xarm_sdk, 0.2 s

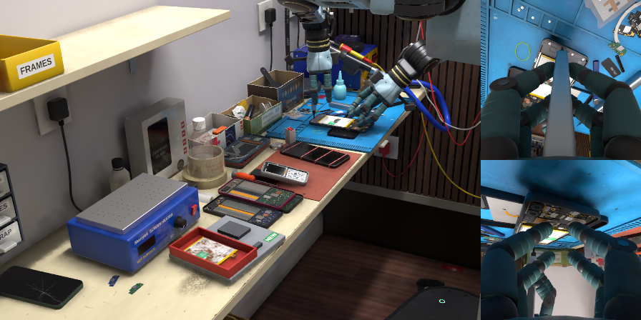R 377 -26 44, 54 47 -70, -66 75 0, 15, tips 19 -16 131, 19 15 131, -19 15 131, -19 -15 131. L 481 -8 78, -7 -3 -100, 61 -79 -2, 7, tips 18 12 131, 19 -11 131, -19 -5 130, -19 5 130. Base. Camera -528 1255 645, 66 -62 -42, -70 -71 -5
right.set_servo_cartesian([376.9, -25.9, 43.9, -179.9, 45.4, -138.8])
right.set_gripper_position(112)
right.move_thumb(18.7, -15.8, 130.9)
right.move_index(18.6, 15.1, 131.1)
right.move_middle(-18.6, 14.9, 131.1)
right.move_ring(-18.6, -14.6, 131.2)
left.set_servo_cartesian([480.9, -8.5, 78.0, -178.8, 4.0, 37.9])
left.set_gripper_position(52)
left.move_thumb(18.3, 12.3, 130.5)
left.move_index(18.6, -10.6, 130.8)
left.move_middle(-18.6, -5.0, 129.6)
left.move_ring(-18.6, 5.3, 129.6)
base.move(0.0, 0.0, 0.0)

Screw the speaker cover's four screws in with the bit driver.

right.set_servo_cartesian([377.7, -26.8, 37.2, -179.7, 45.0, -138.9])
right.set_gripper_position(166)
right.move_thumb(19.4, -17.4, 131.3)
right.move_index(18.6, 20.3, 133.1)
right.move_middle(-18.6, 15.3, 131.2)
right.move_ring(-18.6, -14.8, 131.3)
left.set_servo_cartesian([478.1, 4.9, 72.5, -178.7, 4.5, 0.4])
left.set_gripper_position(0)
left.move_thumb(18.9, -2.2, 124.0)
left.move_index(16.6, 15.3, 116.7)
left.move_middle(-18.6, 15.3, 118.2)
left.move_ring(-18.6, -14.6, 117.3)
base.move(-0.1, 0.0, 0.0)
